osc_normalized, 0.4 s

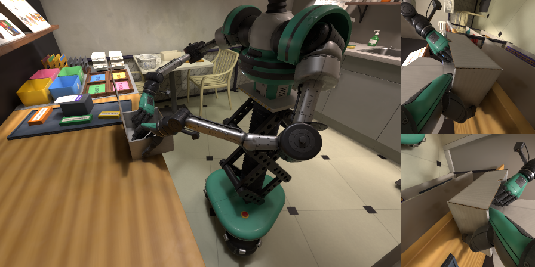R 572 -139 844, 69 -8 -72, -13 96 -23, 4, tips 16 38 123, 20 58 124, 5 56 124, -12 52 120, -28 58 109. L 567 81 849, 66 6 -75, -9 100 0, 34, tips 15 -25 124, 21 -75 126, 4 -73 125, -12 -71 122, -28 -73 109. Base. Camera 543 657 1291, -27 -78 -57, -94 33 0

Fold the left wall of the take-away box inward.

[0.000, 0.000, 0.000, 0.000, 0.000, 0.000, 1.00, 0.000, 0.000, 0.000, 0.000, 0.000, 0.000, 0.000, 0.000, 0.000, 0.000, 0.000, 0.000, 0.000, 0.000, 0.000, 0.000, 0.000, 0.000, 0.000, 0.000, 0.000, 0.74, 0.000, -0.031, -0.004, 0.000, 0.022, -0.005, 0.000, 0.024, -0.001, 0.000, 0.019, 0.000, 0.000, 0.019, 0.000, 0.000, 0.000, 0.000]
